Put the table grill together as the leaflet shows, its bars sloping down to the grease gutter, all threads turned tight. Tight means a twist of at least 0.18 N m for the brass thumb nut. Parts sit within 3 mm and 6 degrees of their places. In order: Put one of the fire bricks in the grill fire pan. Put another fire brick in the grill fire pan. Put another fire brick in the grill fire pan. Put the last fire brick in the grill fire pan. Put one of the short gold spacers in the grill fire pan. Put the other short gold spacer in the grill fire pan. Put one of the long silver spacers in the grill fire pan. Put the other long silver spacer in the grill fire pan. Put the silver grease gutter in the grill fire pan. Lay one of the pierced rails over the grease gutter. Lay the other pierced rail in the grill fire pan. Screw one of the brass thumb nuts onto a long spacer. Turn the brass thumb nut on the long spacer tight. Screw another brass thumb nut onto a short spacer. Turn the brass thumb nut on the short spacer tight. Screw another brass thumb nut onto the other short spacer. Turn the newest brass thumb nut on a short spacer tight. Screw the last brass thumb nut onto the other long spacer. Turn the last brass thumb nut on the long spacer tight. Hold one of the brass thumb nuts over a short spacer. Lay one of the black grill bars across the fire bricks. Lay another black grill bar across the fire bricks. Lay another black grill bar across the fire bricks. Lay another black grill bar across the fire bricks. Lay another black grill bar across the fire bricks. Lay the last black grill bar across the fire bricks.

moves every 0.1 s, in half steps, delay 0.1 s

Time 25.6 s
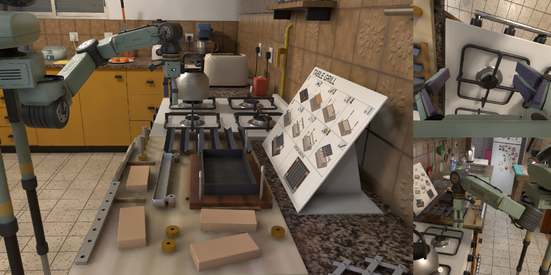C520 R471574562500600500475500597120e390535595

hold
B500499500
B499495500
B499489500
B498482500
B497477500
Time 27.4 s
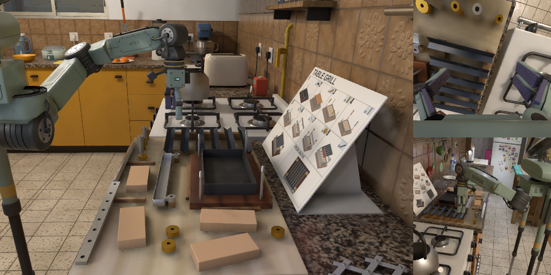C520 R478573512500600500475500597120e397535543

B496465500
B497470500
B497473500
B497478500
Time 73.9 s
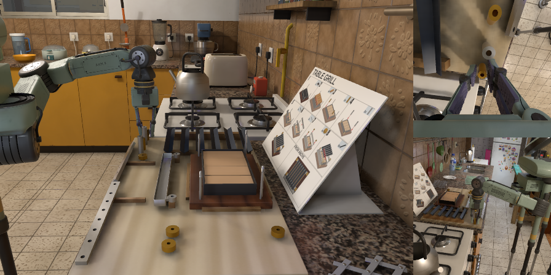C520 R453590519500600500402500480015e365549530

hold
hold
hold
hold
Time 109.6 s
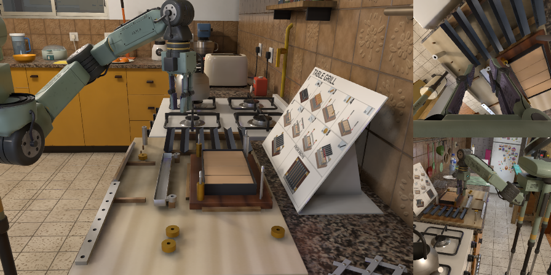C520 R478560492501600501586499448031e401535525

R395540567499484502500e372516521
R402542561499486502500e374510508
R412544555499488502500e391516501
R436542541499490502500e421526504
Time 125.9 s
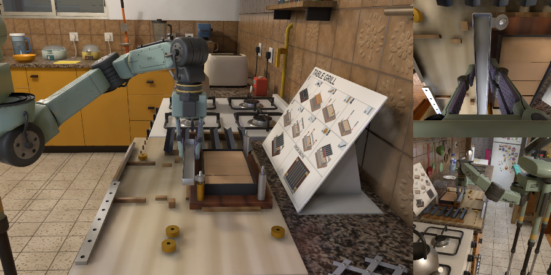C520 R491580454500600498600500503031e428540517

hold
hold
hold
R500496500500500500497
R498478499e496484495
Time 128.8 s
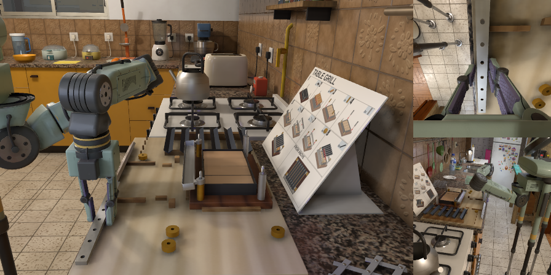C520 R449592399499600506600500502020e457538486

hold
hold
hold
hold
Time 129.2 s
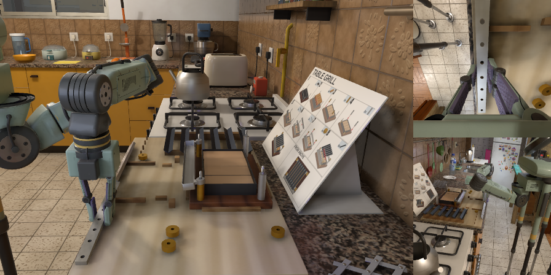C520 R449592399499600506600500502020e457538486

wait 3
R500498500
R500494500
R504480502
R510462507e486482509
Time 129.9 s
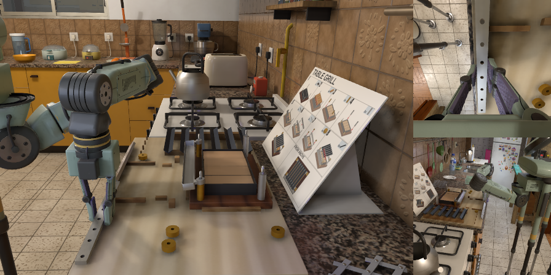C520 R449591399499600506600501502020e457538486

R531448527498500499500
R554442551
R577444572497500501500
R590450582497498501500e467520557
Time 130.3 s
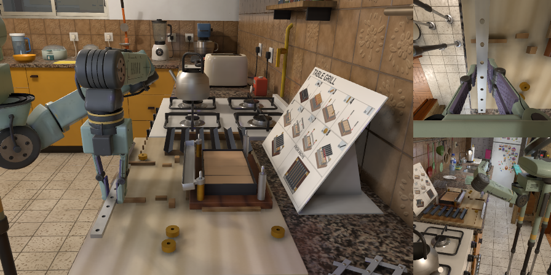C520 R459580408499600504600501502020e452538494

R593458585498498499500e468518553
R594462588499500497500e455490546
R596464589499500497500e458486537
R597464590498498499500e470494527
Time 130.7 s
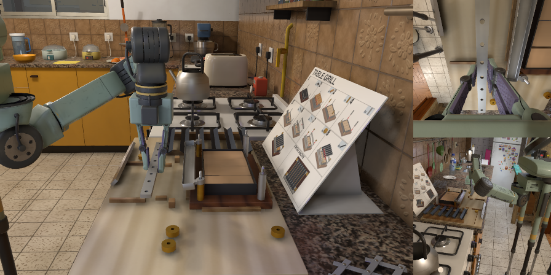C520 R479572426499600502600501502020e444539503

R591474584496498498500e477492517
R585482579e476480512
R564496559499500497500e485488508
R541508538e497504505
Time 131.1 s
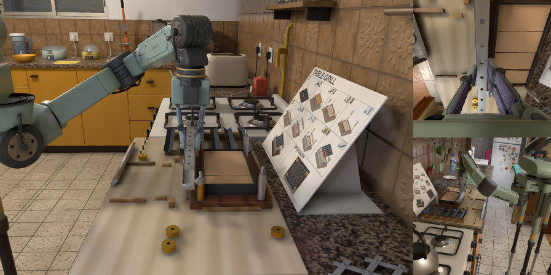C520 R495568442499600500600501503020e440537506

R520510517e501506503
R508502506e500502500
Re500500500
hold
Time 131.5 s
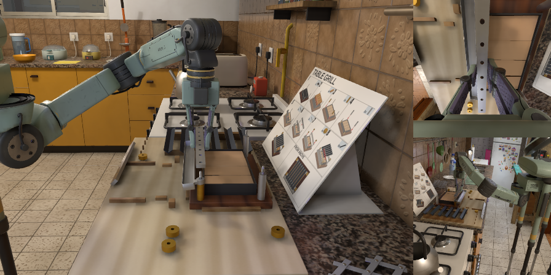C520 R498569444500600500600500503020e440538507

hold
R501504498
R501508498
R501510498
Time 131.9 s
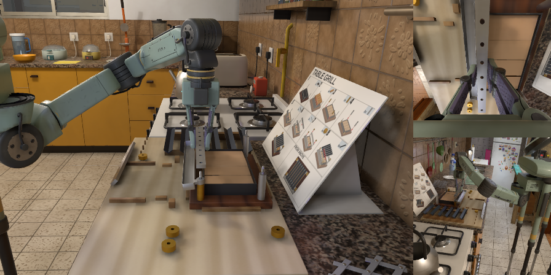C520 R498570444500600500600500503020e441539507

R501508498
R501508498
R500510500
R500510500
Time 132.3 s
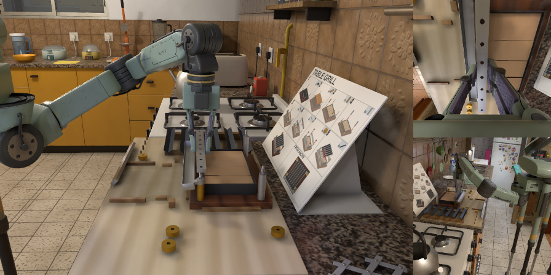C520 R498572444500600501600500503020e441540507

R500510500500500500500
R500506500
hold
hold
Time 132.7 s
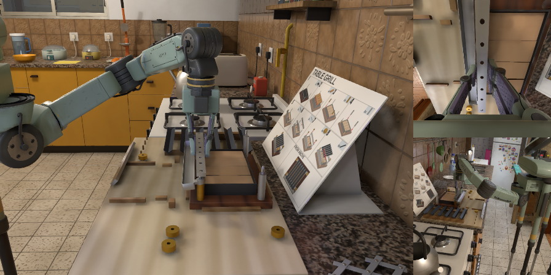C520 R498574444500600501600500503020e441541507

R500510500
R500522500500500500510e497506505
R500518500
R500506500
hold
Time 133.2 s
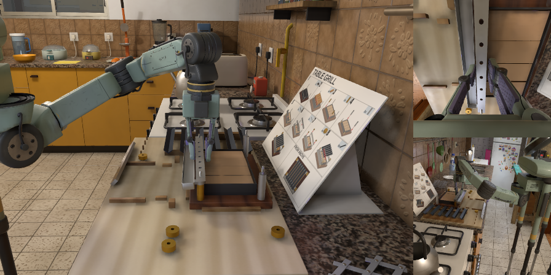C520 R498577444500600501600500503030e441542508

hold
hold
R500498500500500500504
R497480501
R485462503
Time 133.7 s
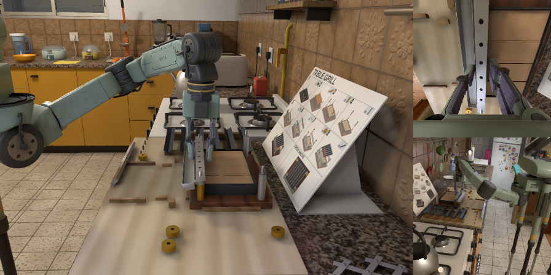C520 R498576444500600501600500503034e441541508

R447464515498500499500e463486523
R409480527496500500500e433498550
R382498535494500499500e413512567
R375512536493500501500e389500566
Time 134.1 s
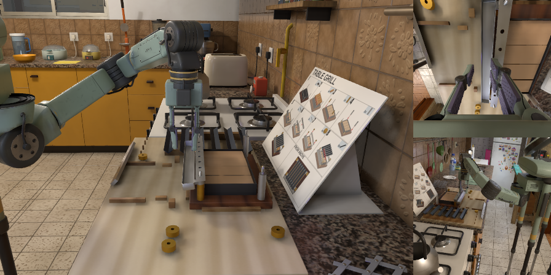C520 R482571448501600498600499503034e429540516

R372522537495502502500e380502561
R373526535495502502500e386522553
R376532534495500502500e378526547
R388538532494500503500e376520534
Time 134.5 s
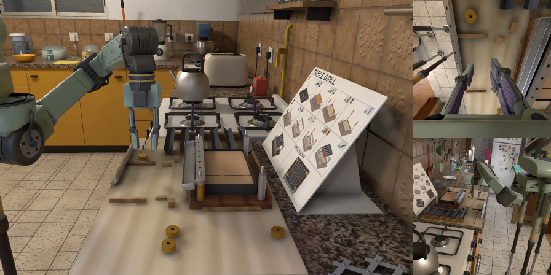C520 R457576455502600495600499502034e405543528

R418538522e404520524
R451534512
R478522507
R492508503
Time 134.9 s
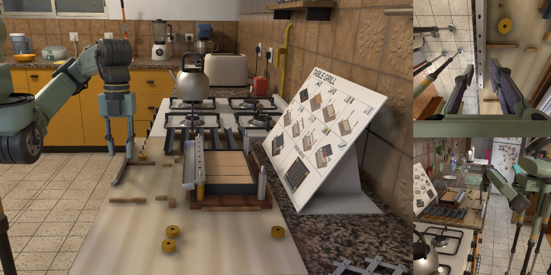C520 R445583459500600493600500502034e391547531

hold
hold
R499504515502500496496
R498508533503500490500e449504502
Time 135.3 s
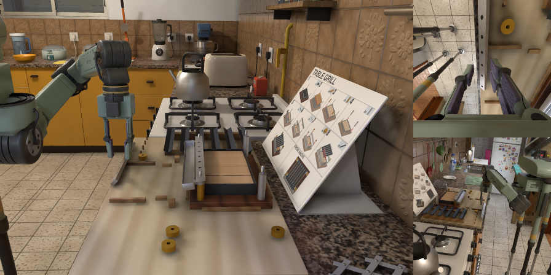C520 R445583460501600493600500502033e390548532

R496512550506498485500e419500500
R495514556508498484500e418512502
R494514558509500482500e426534504
R495516556508500484500
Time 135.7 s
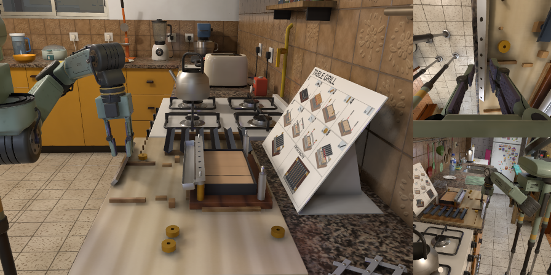C520 R444586470512599498599488502030e375551532

R497520539506498489500
R500524521503500495500
R503526506502500496500
R504526502
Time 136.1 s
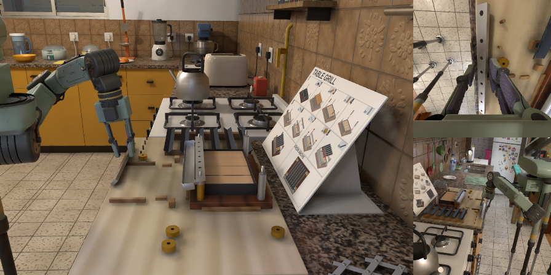C520 R444590476517599500598483502030e369558533

R503516499
hold
R500500500
R500500500500500500480
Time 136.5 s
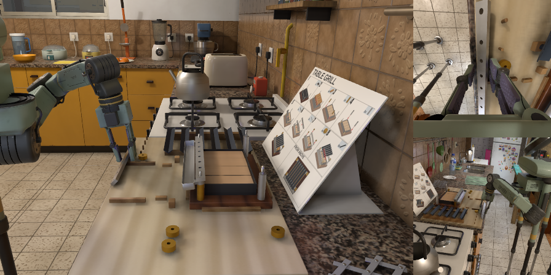C520 R444592476517598501598483503030e369559533

hold
hold
hold
hold
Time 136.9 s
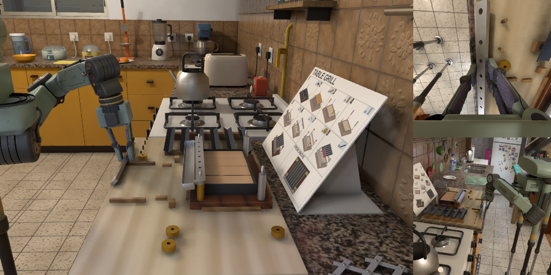C520 R445592476518598501598482503020e369559533

hold
hold
hold
hold
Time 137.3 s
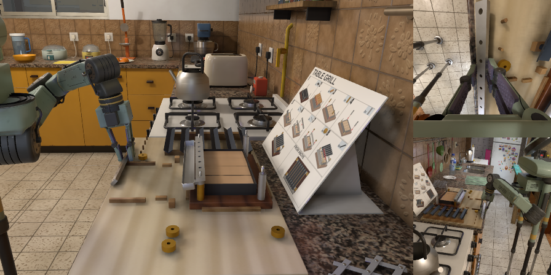C520 R445592476518598501598482503020e369559533

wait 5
R500486500
R503472499
R510466489501500503500e523466499
R513474480499500506500e531456496
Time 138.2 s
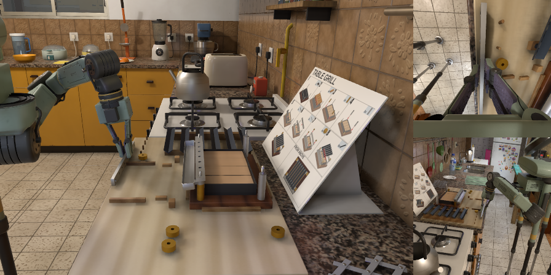C520 R445588475517599501599483502010e371556533

R509484482e527470496
hold
R500500500500500500500
hold
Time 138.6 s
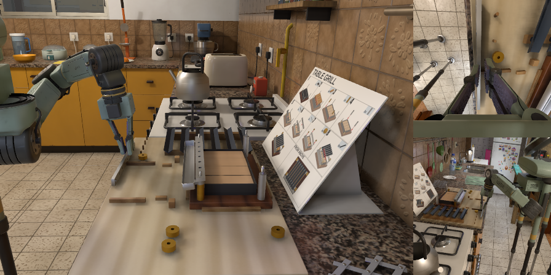C520 R446586473514599500599486502010e375552532

R499500502501500503513
R498500508499502511500e504486497
R496502512500502518500e502466492
R497502514500502521500e504456488
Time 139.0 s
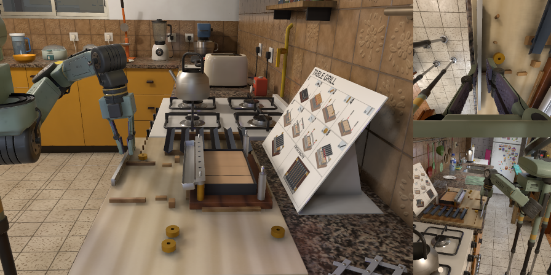C520 R446586474508600500600492502023e375549532

R498502512501502516500e505468491
R498500508500502509500
R499504502
R500512500
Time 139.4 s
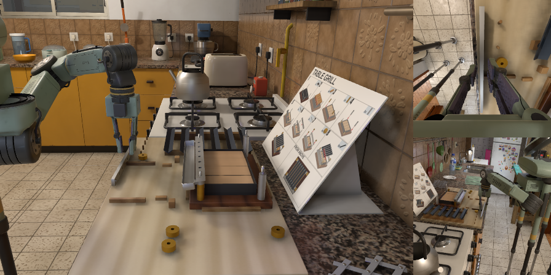C520 R445587476500600500600500500023e376545530

R500522500
R500526500
R500522500500500500478
R498512499
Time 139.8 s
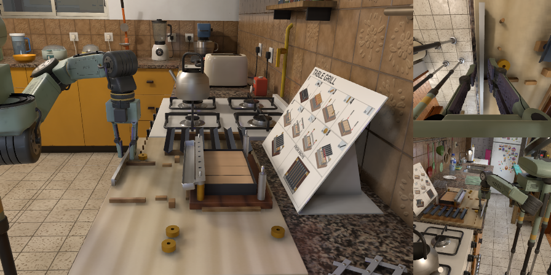C520 R445591476500600500600500500022e376548531

hold
R500500500
hold
hold
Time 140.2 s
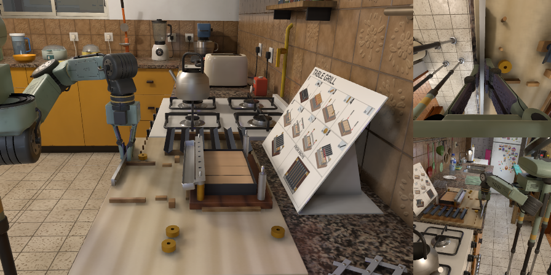C520 R445592476500600500600500501008e376548531

hold
hold
hold
hold
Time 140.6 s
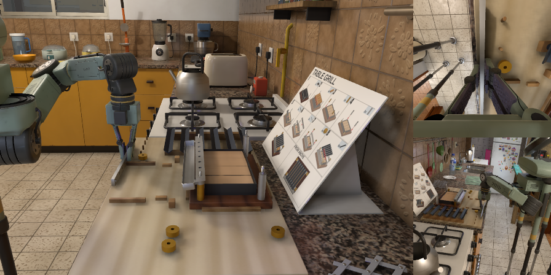C520 R445592476500600500600500500008e376548531

hold
R500498500
R500492500
R500478500
R502468496499500502500e505478494
R504464488498500508500
R510474476499500515500
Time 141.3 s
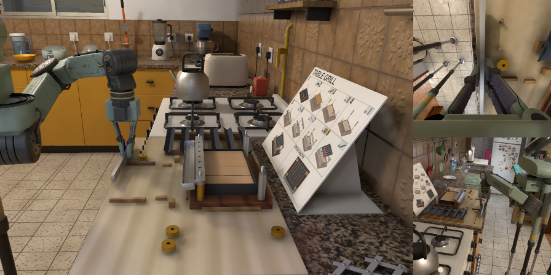C520 R446587476499600500600501500008e378544530

R519486460499498527500
R523496447499498536500e608446475
R525498439499500540500e619452468
R526498437500500538500e620466461
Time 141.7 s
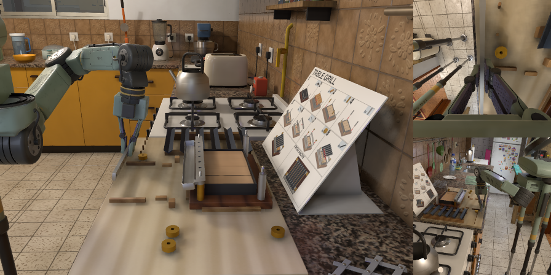C520 R449585467478598500598522501008e398534525

R527498440498498538500e621500467
R527498440498498538500e623524468
R527500440497498539500e615526461
R523504444497500535500e597518458
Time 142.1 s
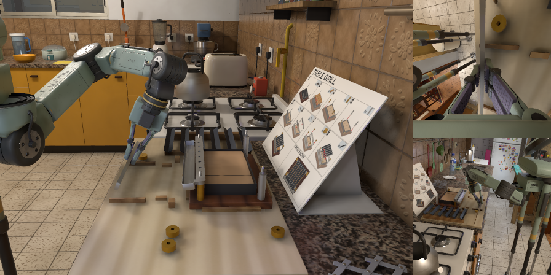C520 R455585454453588499588547502008e423536518

R517512459498500526500e567516467
R509520478499500515500
R505522491
R502516496
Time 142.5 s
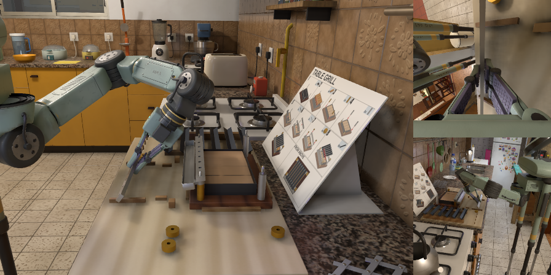C520 R458588447438579499579562502008e433539513

hold
R500502500500500500510
hold
hold
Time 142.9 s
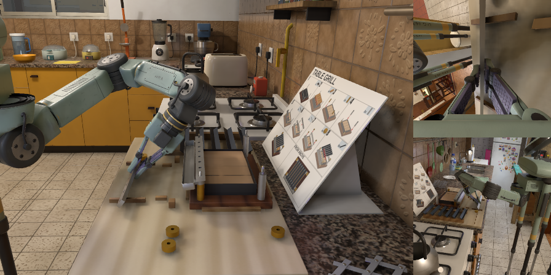C520 R458590447438579499579562502009e433540513

hold
hold
hold
hold
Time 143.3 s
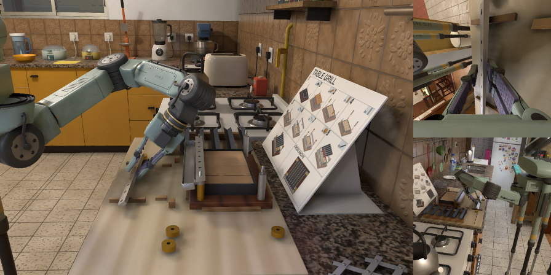C520 R458590447438579498579562502018e433540513

hold
R502496501
R509488500
R513480500501500498516
R516478499500500496500
R512480495499500488500
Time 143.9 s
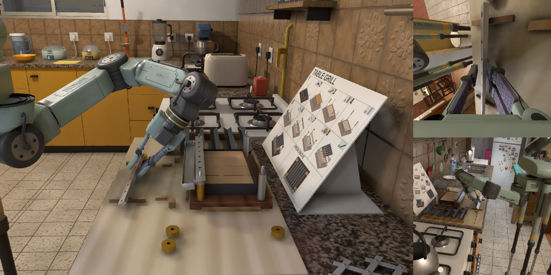C520 R460587447439579499579561502022e434539512

R503486490501500473500e472472506
R495494484501500460500e458474516
R491496482503500452500e459498526
R491496482500500448500e457508530
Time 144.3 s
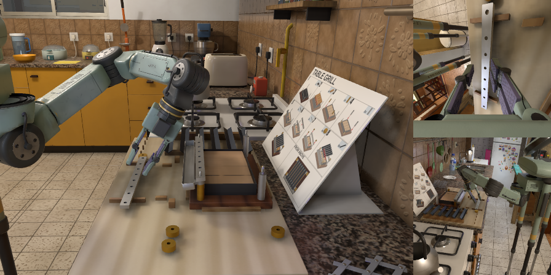C520 R460585444457590499590543502034e428535515

R491496482501500446500e448494525
R490496481500500453500e453490520
R492496485500500462500e475512518
R497496489501500473500e494524515
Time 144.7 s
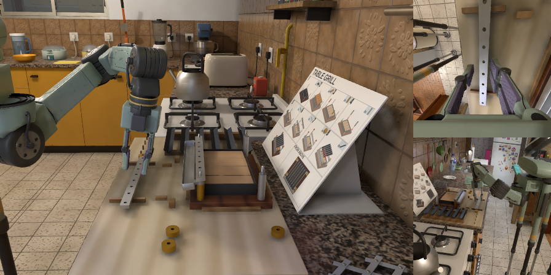C520 R458584441491600500600509502034e419535519

R499500497499498488500e501518507
R499500497
R500500500500500500500
hold
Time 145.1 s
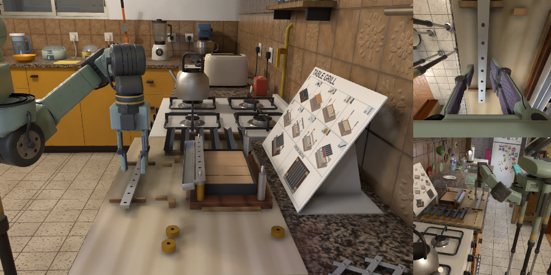C520 R458583440500600500600500503034e419537520

R500506500
R500524500500502500500
R500538500
R500542500
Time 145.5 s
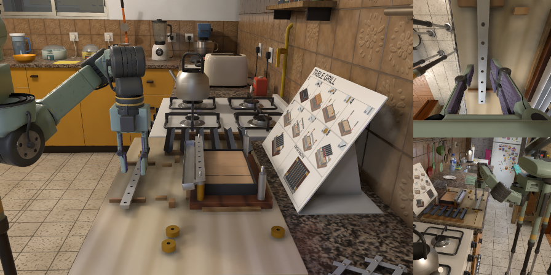C520 R458586440500600500600500502034e420540521

R501534498500500500476
R500518500
R500506500
hold
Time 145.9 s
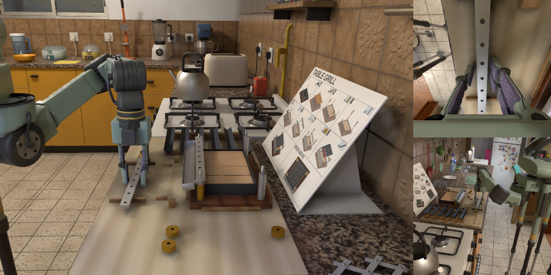C520 R458592440500600500600500502026e421542521

hold
hold
hold
hold
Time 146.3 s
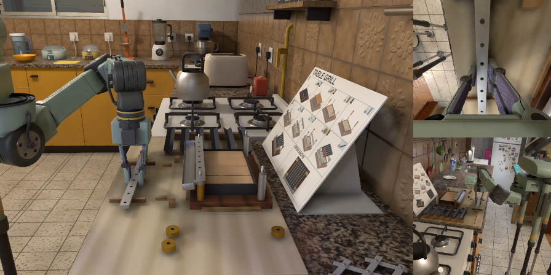C520 R458592440500600500600500502019e421542521

hold
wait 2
R500498500
R500492500
R500474500
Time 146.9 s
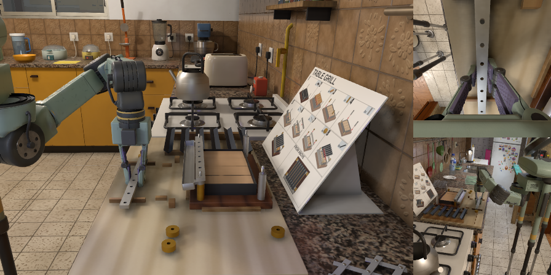C520 R458592440500600500600500502019e421542521

R511454501e500478491
R535434503e509470482
R563426504e523470474
R592432506e540476467
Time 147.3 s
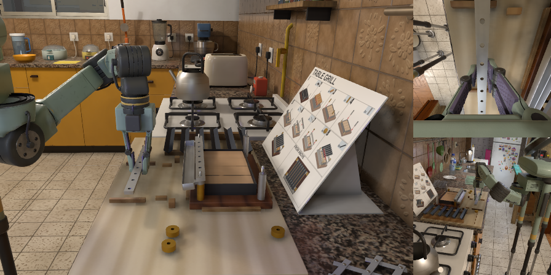C520 R465580440500600500600500502019e423537518

R613444508e550480461
R624454509e557484456
R629460509e560488450
R626466510e560488446
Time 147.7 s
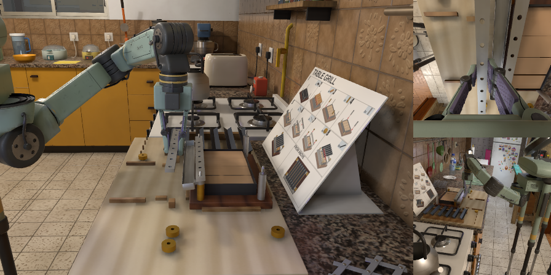C520 R489570442499600500600501502019e434534509

R629470509e563492441
R630472510e564496434
R627478508e565500428
R621488510e562504426
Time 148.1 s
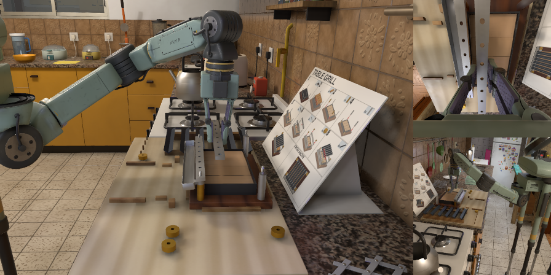C520 R515564444499600499600501502019e448533495

R603502507502498496500e551508434
R571518506e537514456
R539524503e519514481
R515516501e506508497
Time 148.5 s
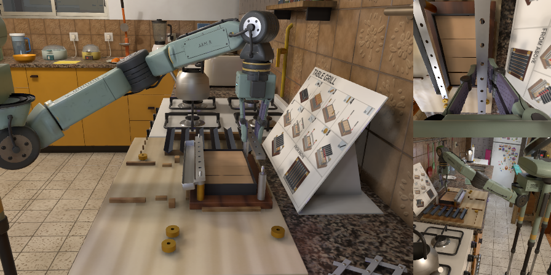C520 R530567445499600500600501503019e456535486

Re500502500
hold
hold
R500500500
R500504500
